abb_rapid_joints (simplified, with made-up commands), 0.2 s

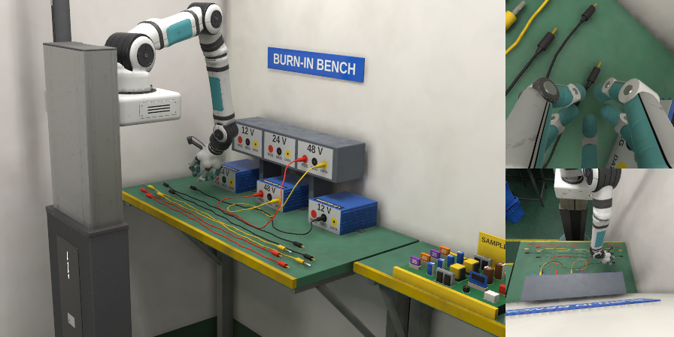R joints -17 69 99 -86 -38 126, 507 302 77, 1 64 -77, 95 -25 -20, 26, tips 0 -21 147, 20 -6 147, 12 17 146, -13 17 147, -20 -7 146. Torso joints 902. Base. Camera -895 -1759 752, 60 76 -25, 78 -62 1
MoveAbsJ [-17.5,69.1,99.2,-85.7,-37.7,126.1], v10, fine, tool0;
g_MoveTo 26.3;
Set_thumb [0.0,-21.0,146.7];
Set_index [20.1,-6.4,146.7];
Set_middle [12.2,16.9,146.4];
Set_ring [-12.7,17.4,146.6];
Set_little [-20.5,-6.5,146.3];
Set_torso [901.8];
Set_base [0.0,0.0,0.0];

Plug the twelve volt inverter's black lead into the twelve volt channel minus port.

MoveAbsJ [-19.6,70.4,96.9,-84.8,-37.1,127.6], v150, fine, tool0;
g_MoveTo 26.2;
Set_thumb [0.0,-20.4,147.0];
Set_index [19.9,-6.1,146.7];
Set_middle [11.8,16.8,146.9];
Set_ring [-12.8,17.8,146.4];
Set_little [-20.4,-6.6,146.3];
Set_base [0.1,-0.1,0.0];
